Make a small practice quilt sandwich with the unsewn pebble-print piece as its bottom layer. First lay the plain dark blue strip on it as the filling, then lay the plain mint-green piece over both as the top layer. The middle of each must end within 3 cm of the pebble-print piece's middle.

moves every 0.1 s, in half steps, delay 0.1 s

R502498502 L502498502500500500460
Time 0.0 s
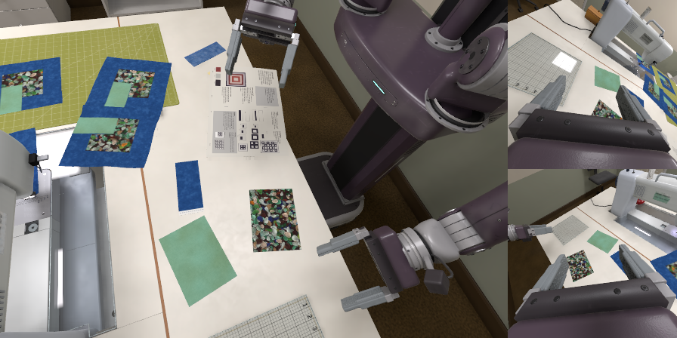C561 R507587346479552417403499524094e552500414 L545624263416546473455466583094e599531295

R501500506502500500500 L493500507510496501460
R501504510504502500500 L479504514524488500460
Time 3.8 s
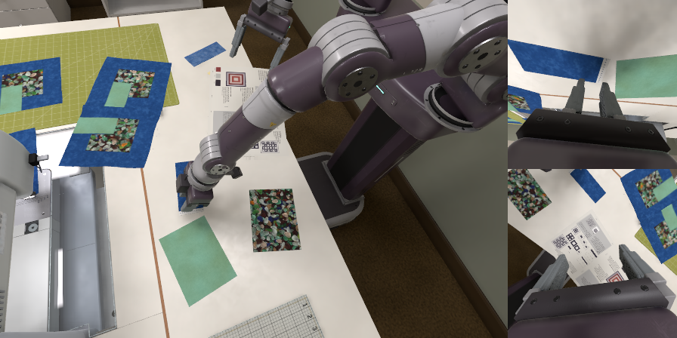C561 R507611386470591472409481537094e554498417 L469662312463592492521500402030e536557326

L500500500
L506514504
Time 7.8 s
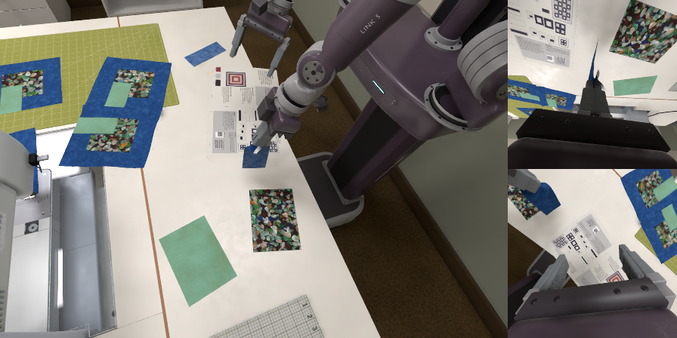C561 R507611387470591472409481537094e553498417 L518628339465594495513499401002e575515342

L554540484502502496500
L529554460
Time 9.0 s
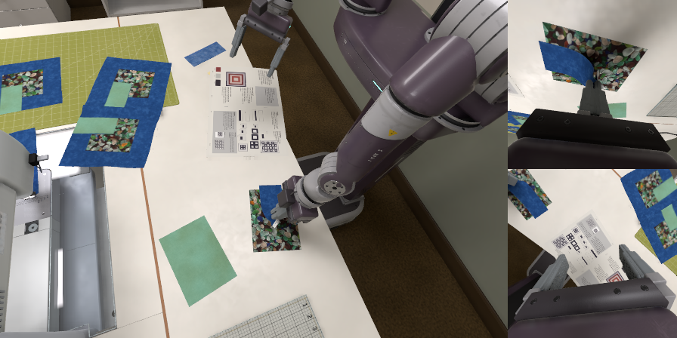C561 R507611386470591472409481537094e553498417 L528659300467594497512501401002e566539313

L506524448
L503524462
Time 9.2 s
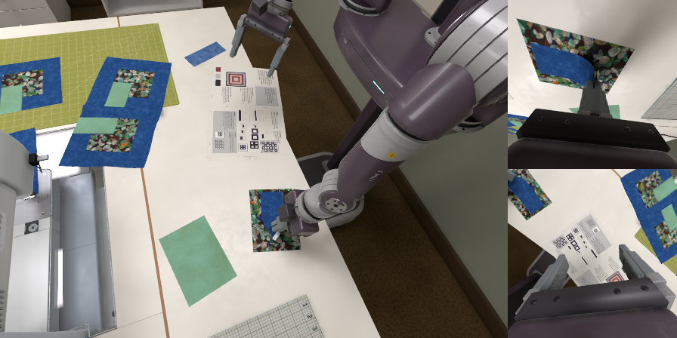C561 R507611386470591472409481537094e553498417 L529662294467594497512501401002e566542309

L502524476
L501524488
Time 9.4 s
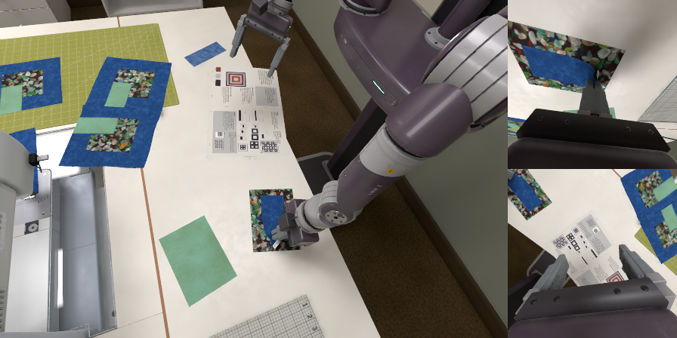C561 R507611386470591472409481537094e553498417 L529665291467594497512500401002e565545306

L502522498
L502516502
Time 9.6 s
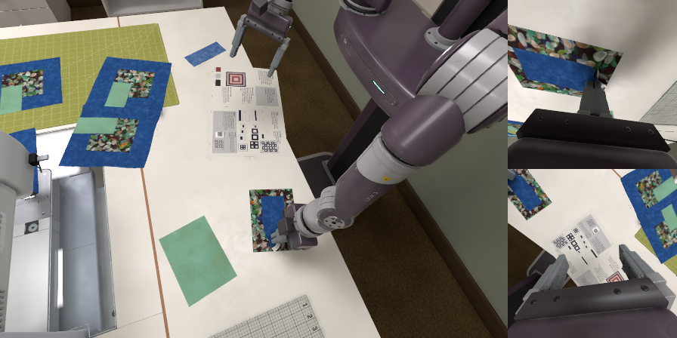C561 R507611386470591472409481537094e553498417 L529668291467594496512500401002e565547306

L500508500
L502506500
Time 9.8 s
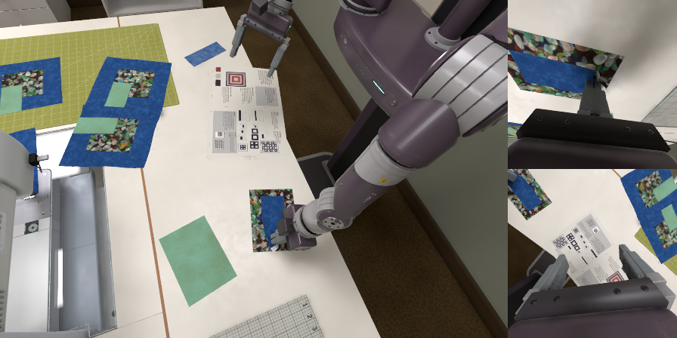C561 R507611386470591472409481537094e553498417 L529669291467594496512500401002e565548306

hold
hold
L500506500500500500528
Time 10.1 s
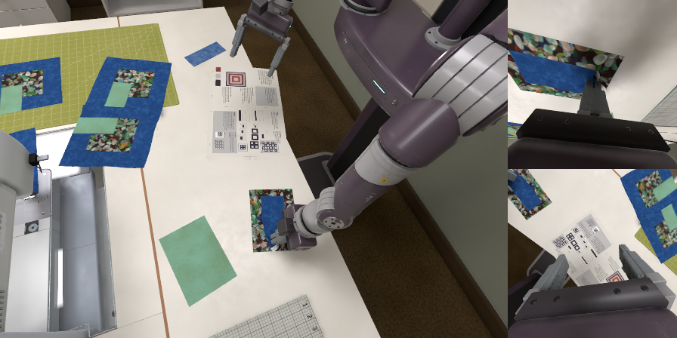C561 R507611387470591472409481537094e553498417 L529669291466594496512500401002e565548306

L500504498
L502502498
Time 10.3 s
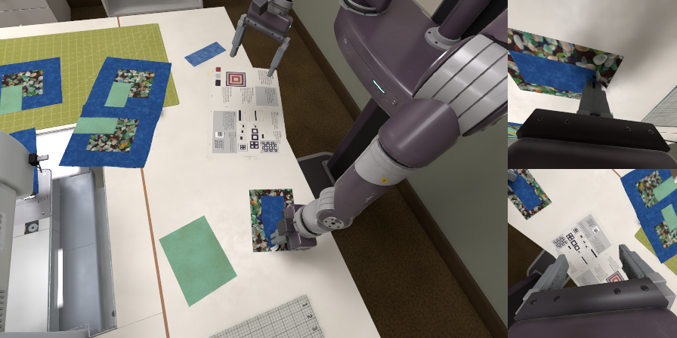C561 R507611386470591472409481537094e553498417 L529669290466594496512500401029e565548306

L502496500
L500476498496498498500
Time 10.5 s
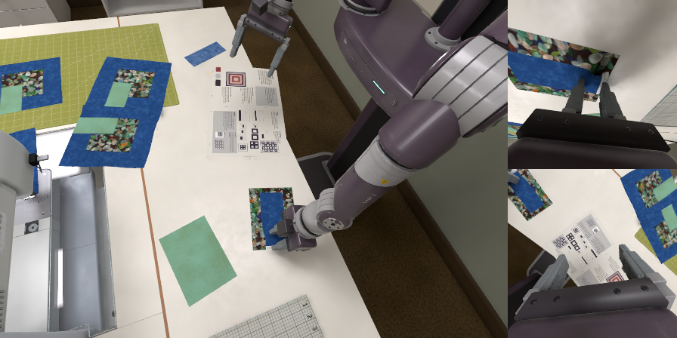C561 R507611386470591472409481537094e553498417 L529669290466594496512500401030e565548306

L492452495494496496500
L481436490492488495500
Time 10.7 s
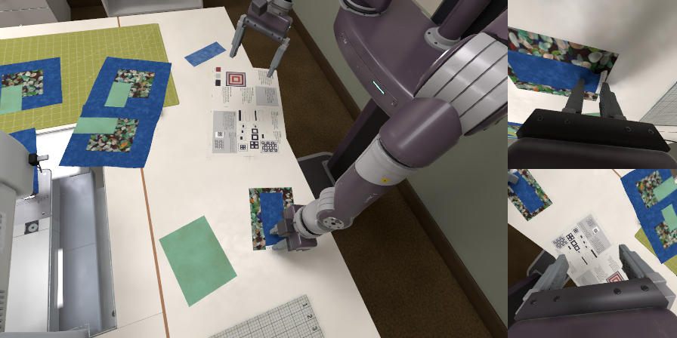C561 R506612386470591472409481537094e553498417 L528665290468594494513498401030e565543307

L466432479490480497500
L447448467490478497500
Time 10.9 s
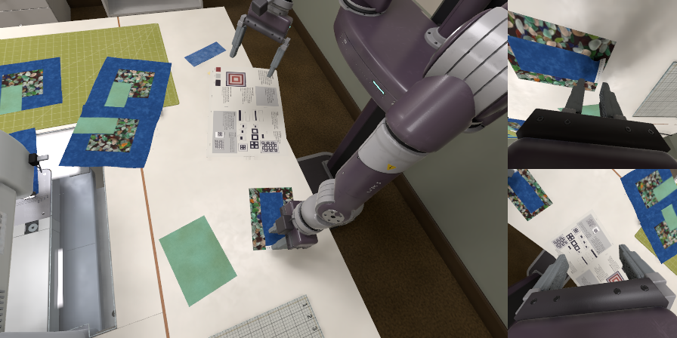C561 R507611386470591472409481537094e553498417 L526658288469595489518495402030e565538310

L431470458492476497500
L426488454494474499500
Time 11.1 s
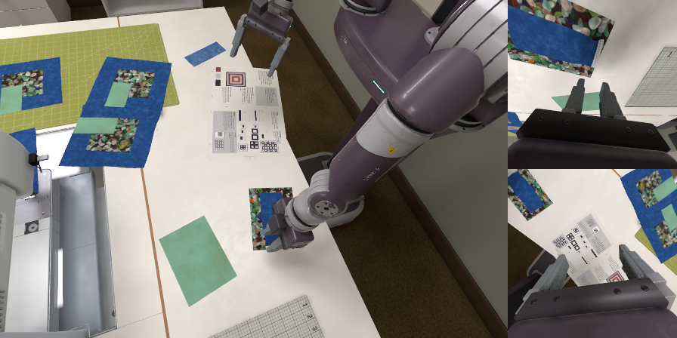C561 R507611386470591472409481537094e553498417 L519653284472594483527491404030e559536309

L424496451494474503500
L424502453496478506500
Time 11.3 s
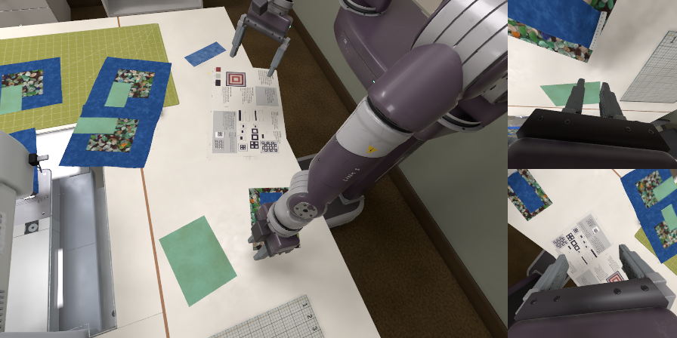C561 R507611386470591472409481537094e553498417 L513653280473594480534490407030e556537309

L426508454497478508500
L431522456501480510500
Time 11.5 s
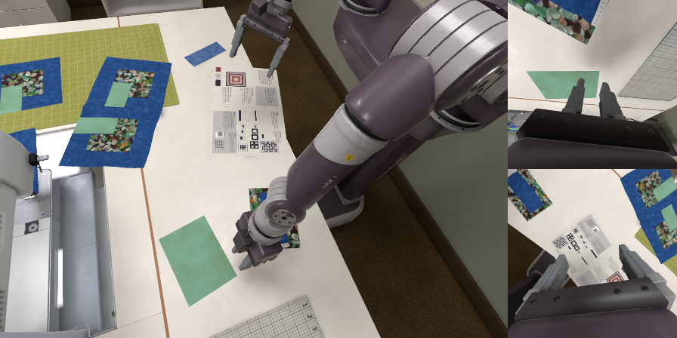C561 R507611386470591472409481537094e554498418 L502654273474593475545489411030e549543306

L437536459505484512500
L453540468509490511500
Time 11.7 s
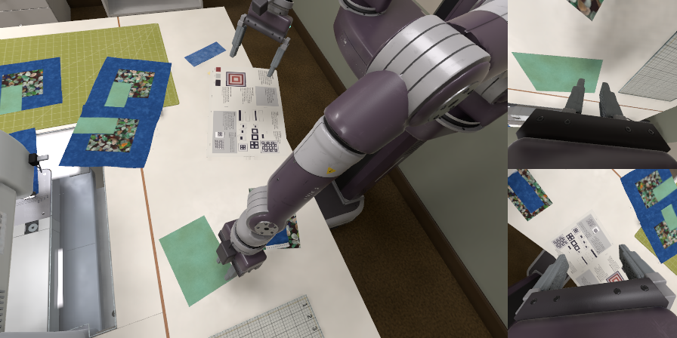C561 R507611386470591472409481537094e554498418 L496656270473593474550491414030e547546305

L468534477509498511500
L485518489505500508500
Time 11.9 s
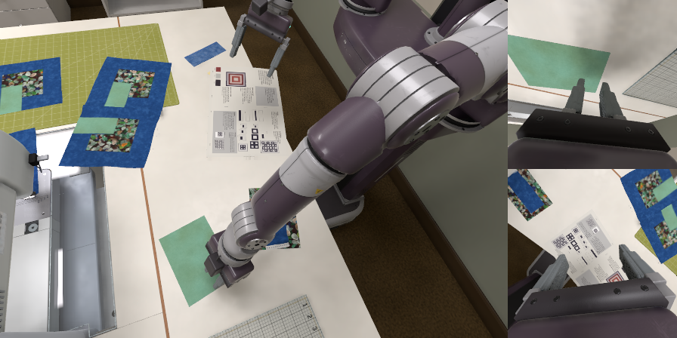C561 R506611386470591472409481537094e554498418 L490662266471593478554497416030e544555300

hold
L500496500
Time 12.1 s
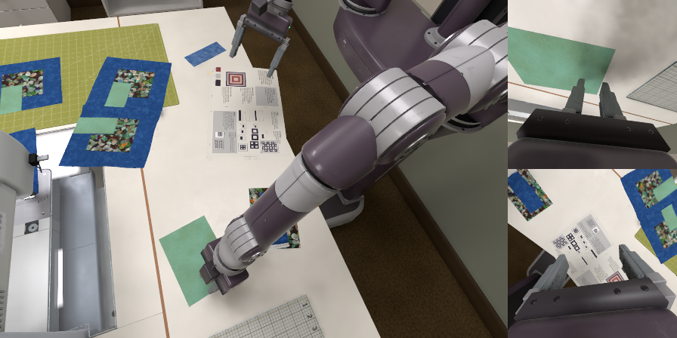C561 R507611386470591472409481537094e554498418 L488664265469593479554500416030e544556300

hold
L500500500
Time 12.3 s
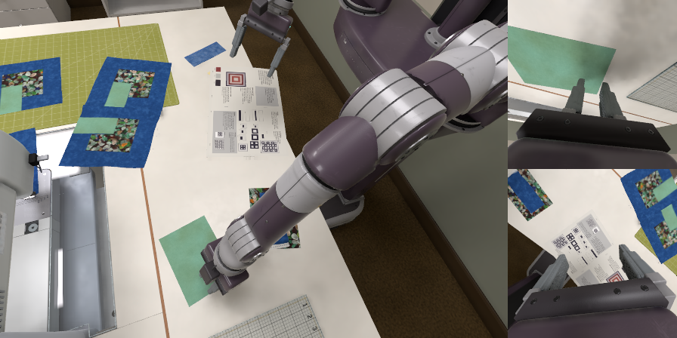C561 R507611386470591472409481537094e554498417 L488663265468592479554500416030e544556300

L498508502500502500500
L498518502
